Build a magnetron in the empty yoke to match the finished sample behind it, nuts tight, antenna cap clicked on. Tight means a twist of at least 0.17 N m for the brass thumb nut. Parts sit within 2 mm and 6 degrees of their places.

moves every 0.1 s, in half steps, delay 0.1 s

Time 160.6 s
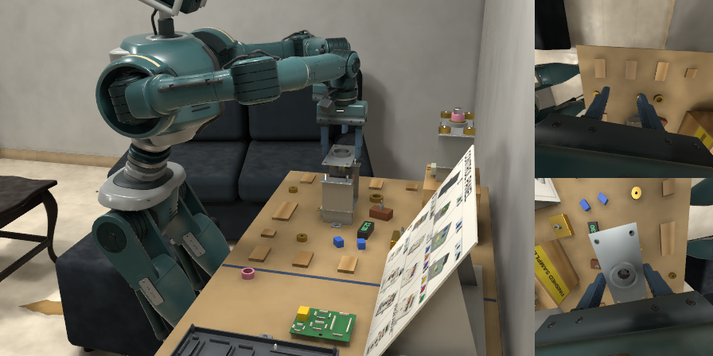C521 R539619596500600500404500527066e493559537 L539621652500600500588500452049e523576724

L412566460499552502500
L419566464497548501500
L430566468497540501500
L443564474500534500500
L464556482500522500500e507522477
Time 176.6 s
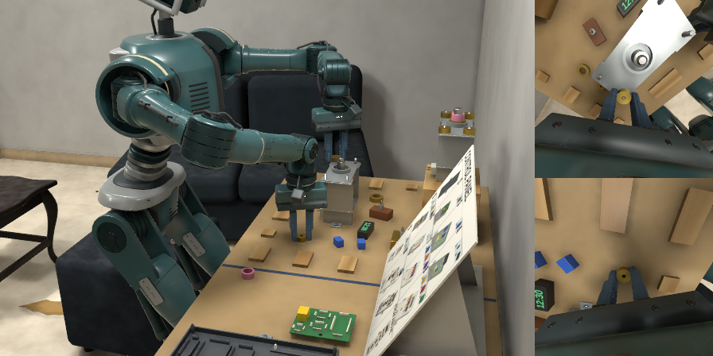C521 R514658568500600500401500488022e472579511 L539625612501600500403501478023e534577687

R500482500 L500500500500450500510
R499458496500502500500 L500500500500400500500
R501428477500506500500 L500500500500380500500
R499410458500512500500 L500500500500378500500
R496404434500520500500 L500500500501378498500
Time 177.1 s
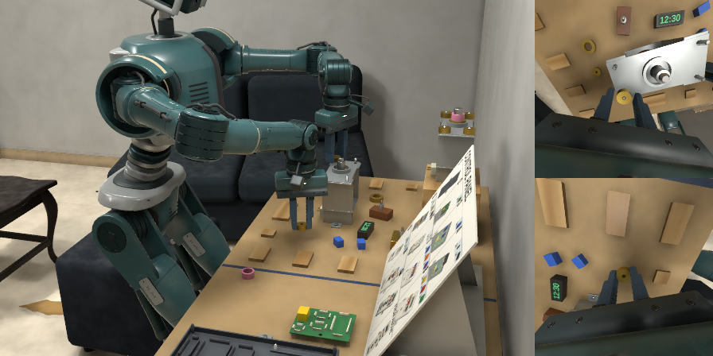C521 R514645563500600500400500493022e467573507 L539625612500600500448500415033e534578687

R495408415500524500500 L500500500501378498500
R494416404500526500500e428466469 L498500499499378497500
R495424402499528502500 L500500500499378497500
R495432402499528502500 L500502500500378500500
R495440410500526500500 L500502500500380500500
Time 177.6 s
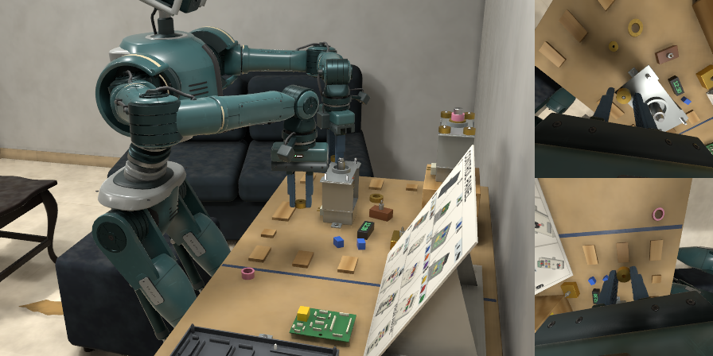C521 R513623539500600500401500517022e449566500 L539625612500600500554500416033e534579687

R496456432500520500500 L501500498501378498500
R499470458500512500500 L500498500501378498500
R500486479 L500500500500378500500
R500496492498502499500 L500500500500378500500
L500500500501378498500
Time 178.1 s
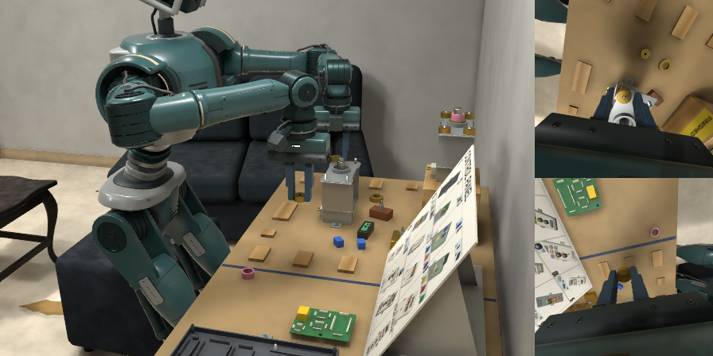C521 R512616528500600500404500527022e444565498 L539625612499600500599501512033e534580687

L500500500501378498500
L500500500501378498500e500498500
L500500500501378498500
L500500500501378498500
L500500500501378498500
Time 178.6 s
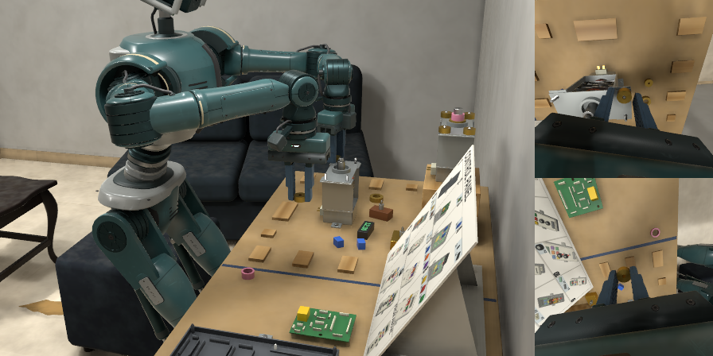C521 R512616528501600500404501527022e444565498 L539625612500600500543500590033e534580686

L500500500499378497500
L500500500499378497500
L500500500500378500500
L500500500500378500500
L500500500500378500500
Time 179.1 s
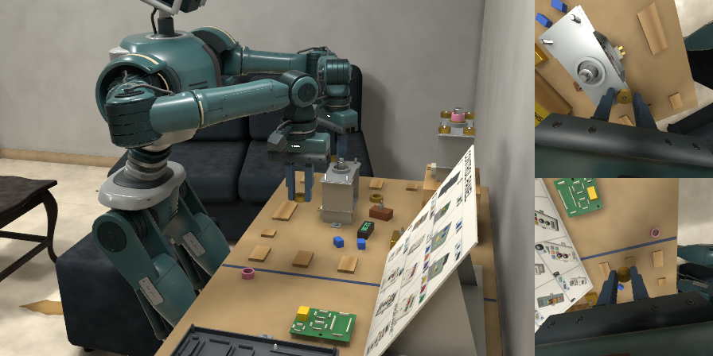C521 R512616528500600500404500527022e444565498 L539625612500600500429500570033e534582686

L500500500500396500479
L500500500500478500500
L500500500500568500500
L502500501500612500500
L502500501500622500500
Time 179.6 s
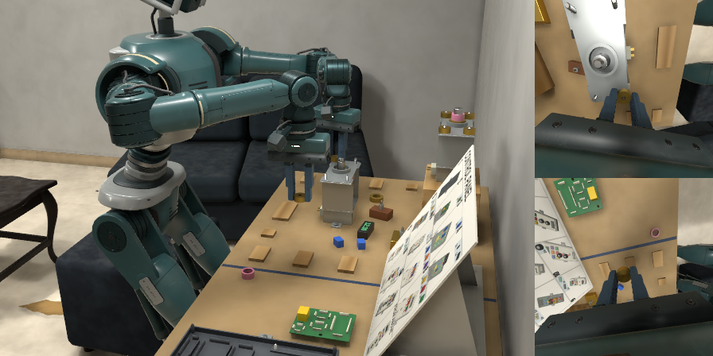C521 R512616528501600500404501527022e444565498 L539625612500600500431500572023e534582686

L502500501500622500500
L503500499499622502500
L503500499499622502500
L503500499500622500500
R500500500 L503502499500622500500
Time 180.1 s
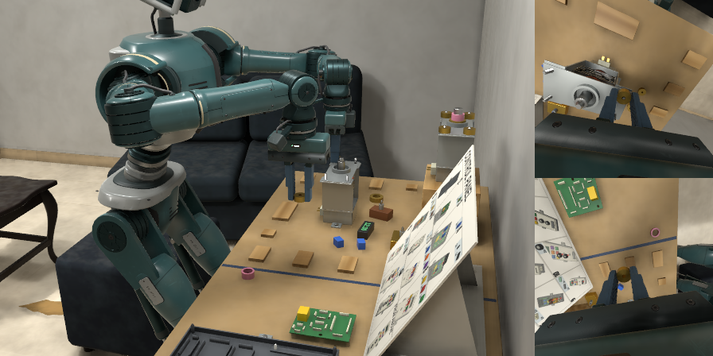C521 R512616528501600500404501527022e444565498 L539625612500600500535500594023e534580686

L503502499500622500500
L503502499499622502500
L501502498499622502500
L501502498497622501500
L501502498497622501500
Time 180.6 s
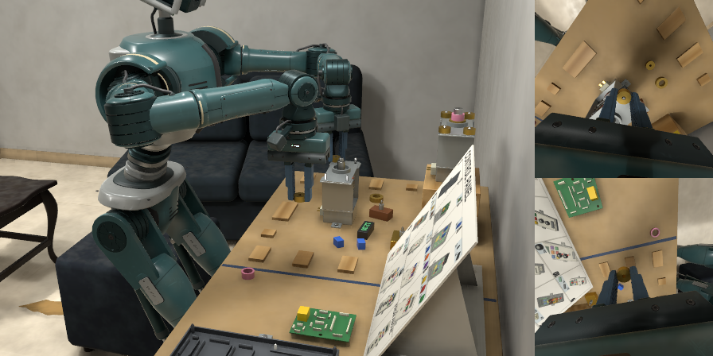C521 R512616528501600500404501527022e444565498 L539625612500600500600500509023e534579687

L501502498499622502500
L501502498499622502500
L501502498499622502500
L499502497501622503500
L499502497501622503500
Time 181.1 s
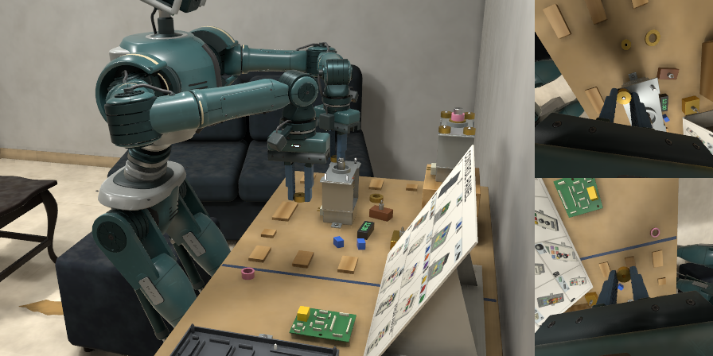C521 R512616528501600500404501527022e444565498 L539625612500600500551500414023e534578687

L499502497501622503500
L499502497499622502500
L498502499500622500500
L498502499500622500500
L500502500499622502500
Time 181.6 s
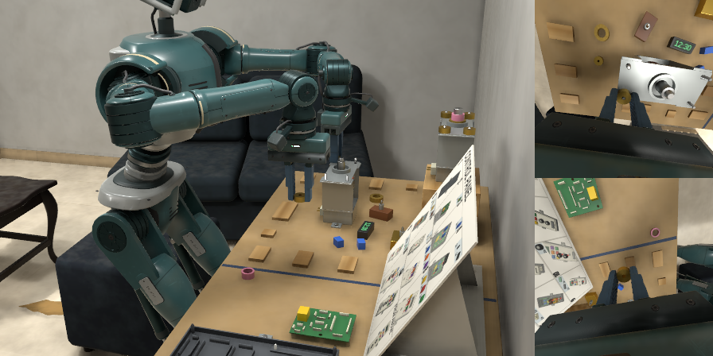C521 R512616528500600500404500527022e444565498 L539625612500600500445500417023e534578687

L500502500501622503500
L500502500501606503510
L500502500500524500500
L500500500500434500500
L500498500501388498500
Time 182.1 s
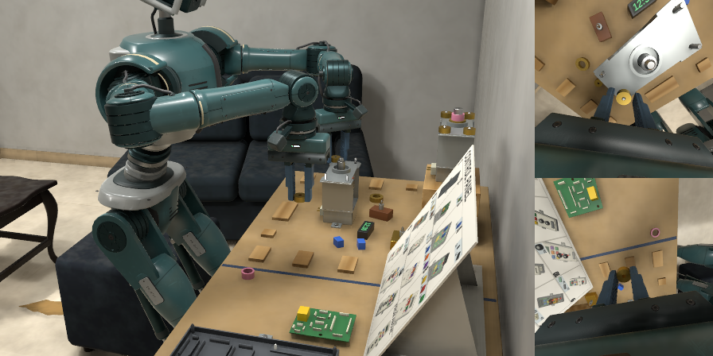C521 R512616528500600500404500527022e444565498 L539626612500600500410500455033e534578687

L500500500501378498500
L500500500499378497500
L500500500498376499500
L500500500500378500500
L500500500500378500500
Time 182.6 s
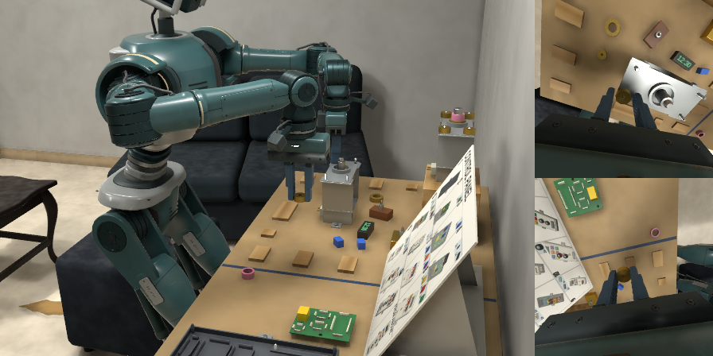C521 R512616528500600500404501527022e444565498 L539625612500600500511500401033e534579687

L500500500501378498500
L500500500501378498500
L500500500500378500500
L500500500500378500500
L500500500501378498500
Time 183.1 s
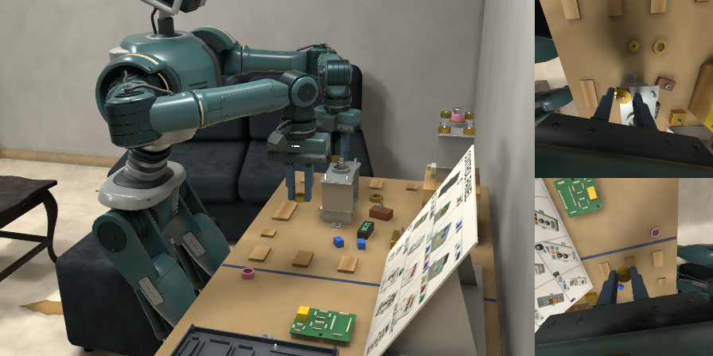C521 R512616528500600500404500527022e444565498 L539625612499600500595500468033e534580687

L500500500501378498500
L500500500501378498500e500498500
L500500500501378498500
L500500500499378497500
L500500500499380497500
